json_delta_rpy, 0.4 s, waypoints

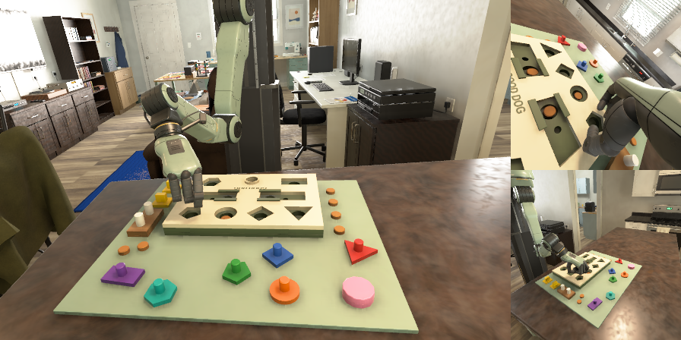R 612 -39 62, 2 2 -100, 86 51 3, 23, tips 22 27 129, 22 85 130, 8 52 90, -13 49 80. Base. Camera 1224 211 426, -90 -14 -41, -12 99 -7

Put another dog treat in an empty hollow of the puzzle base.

{"arm": {"position": {"x": 107.7, "y": -105.8, "z": -6.3}, "rotation": {"roll": -0.2, "pitch": 0.0, "yaw": 9.0}, "grip": 0.21, "thumb": {"thumb_x": 0.1, "thumb_y": -0.9, "thumb_z": -0.4}, "index": {"index_x": 0.0, "index_y": 0.6, "index_z": -0.2}, "middle": {"middle_x": 0.0, "middle_y": 0.0, "middle_z": 0.1}, "ring": {"ring_x": 0.0, "ring_y": 0.0, "ring_z": 0.1}}, "base": {"forward": -0.1, "left": 0.0, "turn_left": 0.0}}
